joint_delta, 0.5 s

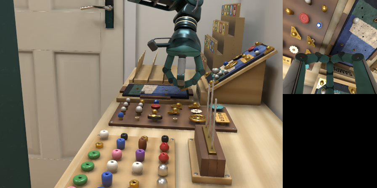R joints 7 5 73 -34 -100 -58, 350 -94 39, 0 0 -100, 62 78 0, 7, tips 0 -12 136, 10 6 136, -10 6 136. Torso joints 827. Base. Camera -110 -777 248, 42 86 -27, 90 -44 2

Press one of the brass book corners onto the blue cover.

R331566395459616407497t500501500i498499499m502499499 B500500500
